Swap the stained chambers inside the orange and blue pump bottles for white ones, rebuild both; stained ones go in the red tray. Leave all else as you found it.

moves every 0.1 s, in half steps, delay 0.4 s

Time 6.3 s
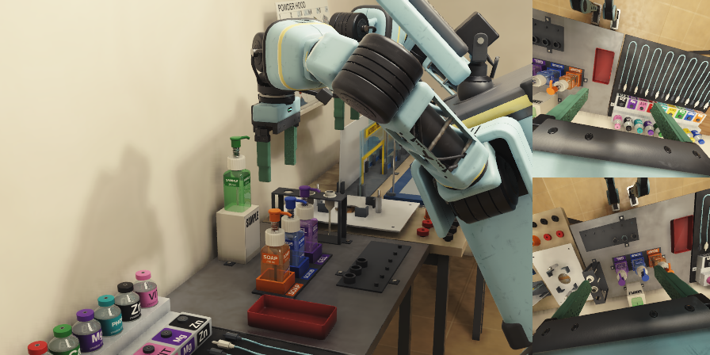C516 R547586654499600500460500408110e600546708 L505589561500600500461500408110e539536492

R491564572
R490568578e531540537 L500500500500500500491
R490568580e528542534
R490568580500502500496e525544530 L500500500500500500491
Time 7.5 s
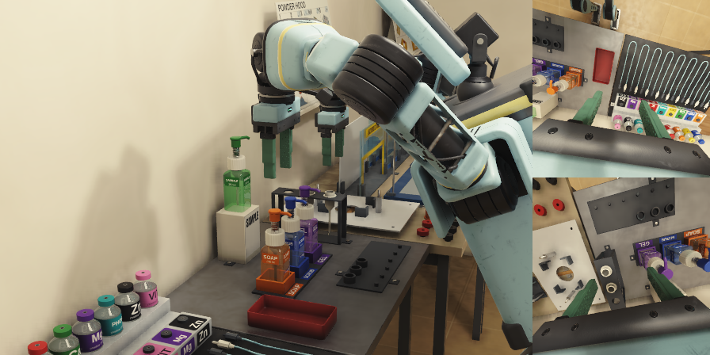C516 R541619691500600500460500408087e611568724 L505589561500600500461500408064e539537492

R502528523
R500516513
R499506506
hold
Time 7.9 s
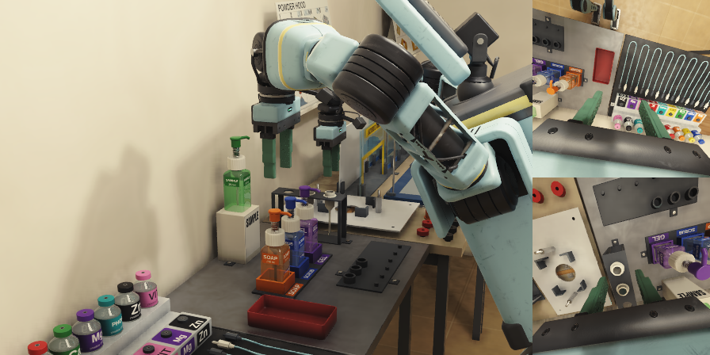C516 R541630701500600499460499408049e614574727 L505589561500600500461500408064e539537492

hold
hold
hold
L499498497
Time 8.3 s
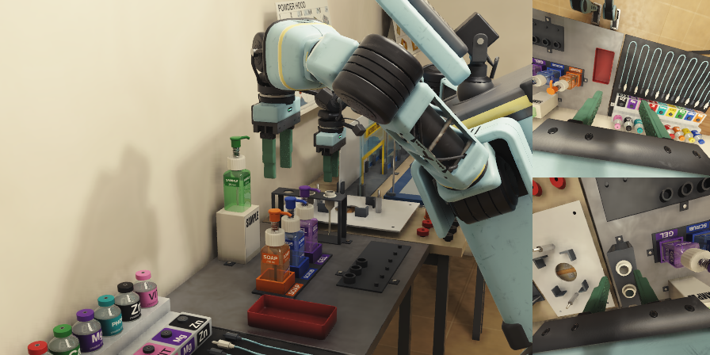C516 R541634705500600500460500408043e615576727 L505589561500600500461500408064e539537492

L497496492
L495496487501502503500e510498489
L494496481501504503500e513496487
L494492477503504504500e515500483
L493492474503504504500e517502479
L491492469503506504500e518504478
L490490466503506504500e520504474
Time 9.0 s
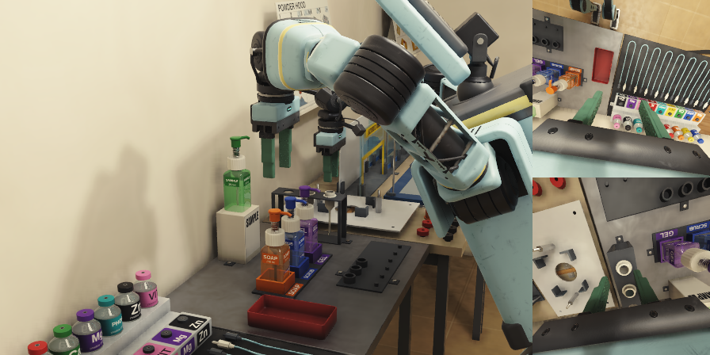C516 R541634705500600500460500408043e615576727 L504589560500600500461500408064e540537491

L490490462503506504500e523506471
L491492460504508506500e526508470
L493492456504510506500e528512467
L494492454504510504500e528512465
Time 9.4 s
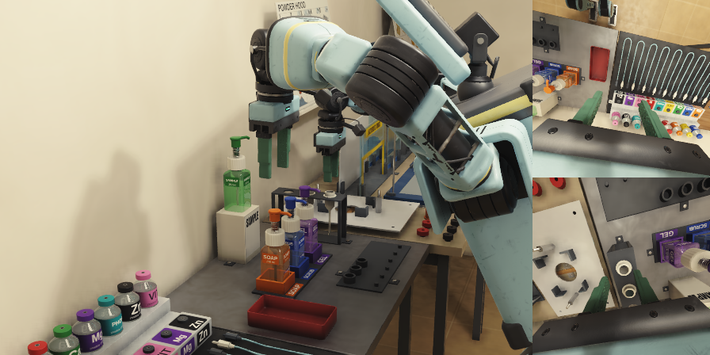C516 R541634705500600500460500408043e615576727 L503587554497600502457501410064e543537487

L494494453504512504500e529516463
L494498453506512505500e528522462
L497500452506514505500e528526461
L497502452506516505500e528528462
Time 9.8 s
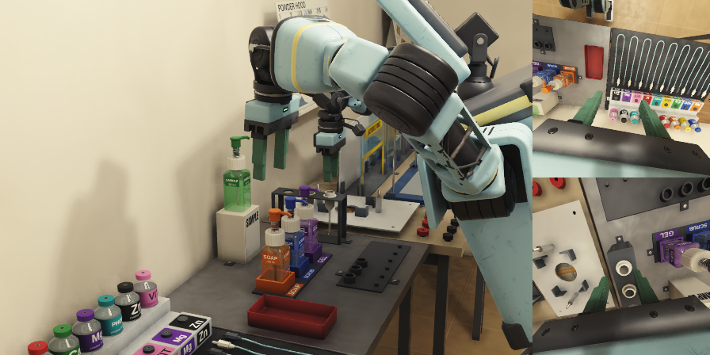C516 R541634705500600500460500408043e615576727 L501585545494600505452502412064e549539480

L498506454508520506500e527532464
L498510459508522506500e524536465
L501512462508522506500e521540466
L501516467508524506500e518544469
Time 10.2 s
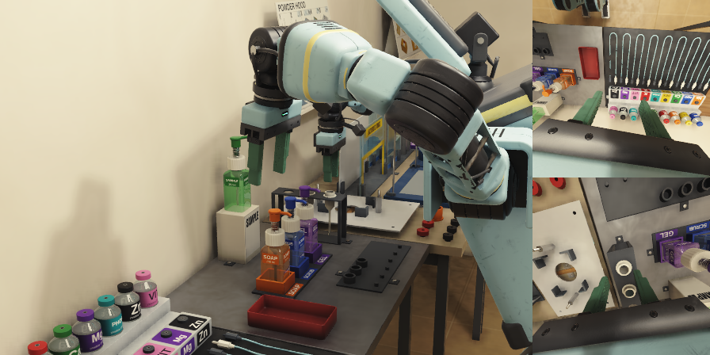C516 R541634705500600500460500408043e615576727 L500585535491599511444504417064e555544472

L501518471510528507500e514548471
L500522478510530507500e511550474
L500524487510532507500e507552477
L499526493511536510500e500554482
